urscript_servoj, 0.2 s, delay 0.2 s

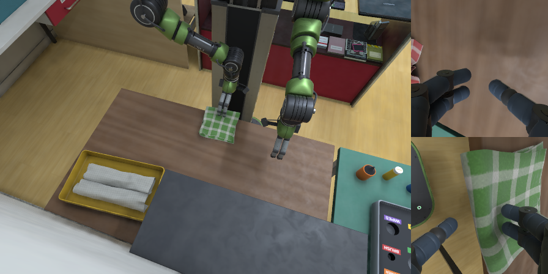R joints -94 -17 81 1 -65 95, 151 -4 6, 63 -3 -78, 78 -3 63, 50, tips 0 -34 146, 12 33 147, -12 33 147. L joints 4 -22 104 -1 -97 -5, 330 237 92, 40 -1 -91, -91 1 -41, 21, tips 0 20 145, 12 -18 146, -12 -18 147. Torso joints 833. Base. Camera 763 120 902, -45 -16 -88, -29 96 -2
servoj([-1.6350, -0.2907, 1.4184, 0.0245, -1.1316, 1.6650]) # right
rq_move(153) # right
set_thumb([0.000, -0.034, 0.146]) # right
set_index([0.012, 0.033, 0.147]) # right
set_middle([-0.012, 0.033, 0.147]) # right
servoj([0.0747, -0.3922, 1.8125, -0.0223, -1.7001, -0.0869]) # left
rq_move(213) # left
set_thumb([0.000, 0.020, 0.145]) # left
set_index([0.012, -0.018, 0.146]) # left
set_middle([-0.012, -0.018, 0.147]) # left
set_torso([0.833])
set_base([0.000, 0.000, 0.0000])

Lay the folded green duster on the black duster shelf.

servoj([-1.5328, -0.2937, 1.4239, 0.0242, -1.1369, 1.5623]) # right
rq_move(148) # right
set_thumb([0.000, -0.036, 0.146]) # right
set_index([0.012, 0.035, 0.147]) # right
set_middle([-0.012, 0.034, 0.147]) # right
set_thumb([0.000, 0.019, 0.146]) # left
set_index([0.012, -0.019, 0.146]) # left
